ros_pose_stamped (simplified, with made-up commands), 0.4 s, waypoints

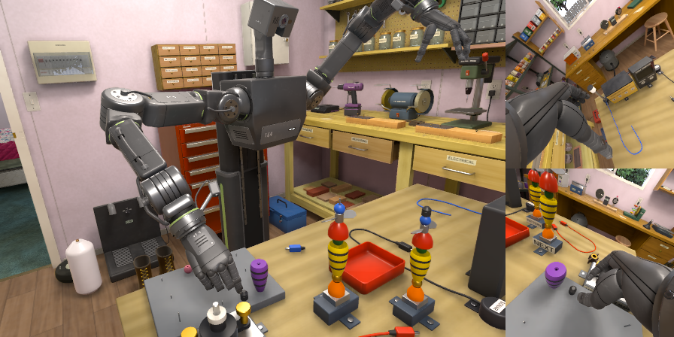R 478 -504 65, 7 34 -94, 98 -22 0, 15, tips 12 20 104, 12 59 106, 5 37 62, -8 33 55, -17 32 50. L 553 133 426, 0 0 -100, -100 0 0, 81, tips 13 10 103, 18 -89 104, 3 -90 105, -11 -90 102, -24 -88 86. Base. Camera 852 -763 419, -72 62 -31, 66 75 -5
right_pose: {position: {x: 0.4775, y: -0.5038, z: 0.0650}, orientation: {x: -0.768, y: -0.616, z: -0.137, w: 0.111}}
right_gripper: {position: 0.0146}
right_thumb: {thumb_x: 0.0124, thumb_y: 0.0204, thumb_z: 0.1043}
right_index: {index_x: 0.0123, index_y: 0.0586, index_z: 0.1057}
right_middle: {middle_x: 0.0055, middle_y: 0.0366, middle_z: 0.0622}
right_ring: {ring_x: -0.0080, ring_y: 0.0333, ring_z: 0.0550}
right_little: {little_x: -0.0175, little_y: 0.0324, little_z: 0.0497}
left_pose: {position: {x: 0.5529, y: 0.1327, z: 0.4255}, orientation: {x: 0.707, y: -0.707, z: -0.001, w: 0.000}}
left_gripper: {position: 0.0806}
left_thumb: {thumb_x: 0.0127, thumb_y: 0.0104, thumb_z: 0.1033}
left_index: {index_x: 0.0177, index_y: -0.0890, index_z: 0.1043}
left_middle: {middle_x: 0.0033, middle_y: -0.0895, middle_z: 0.1052}
left_ring: {ring_x: -0.0105, ring_y: -0.0901, ring_z: 0.1021}
left_little: {little_x: -0.0236, little_y: -0.0879, little_z: 0.0857}
base: {forward: 0.0000, left: 0.0000, turn_left: 0.000}

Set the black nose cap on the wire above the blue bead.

right_pose: {position: {x: 0.4800, y: -0.4873, z: 0.0428}, orientation: {x: -0.768, y: -0.617, z: -0.134, w: 0.105}}
right_gripper: {position: 0.0143}
right_thumb: {thumb_x: 0.0126, thumb_y: 0.0209, thumb_z: 0.1043}
right_index: {index_x: 0.0121, index_y: 0.0583, index_z: 0.1057}
right_middle: {middle_x: 0.0054, middle_y: 0.0367, middle_z: 0.0624}
right_ring: {ring_x: -0.0081, ring_y: 0.0334, ring_z: 0.0543}
right_little: {little_x: -0.0173, little_y: 0.0324, little_z: 0.0499}
left_pose: {position: {x: 0.5527, y: 0.1325, z: 0.4256}, orientation: {x: 0.707, y: -0.707, z: -0.001, w: 0.000}}
base: {forward: -0.0001, left: -0.0001, turn_left: 0.000}
